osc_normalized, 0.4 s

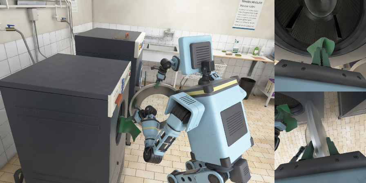R 544 5 1022, 16 21 -96, 75 -66 -2, 40. L 490 327 829, 65 52 -55, 64 -77 3, 5. Camera -442 1031 1641, 69 -58 -44, -61 -79 8

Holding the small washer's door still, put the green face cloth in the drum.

[0.003, 0.008, -0.006, 0.000, 0.000, 0.000, 1.00, -0.001, 0.003, -0.092, -0.002, -0.003, 0.005, 1.00]
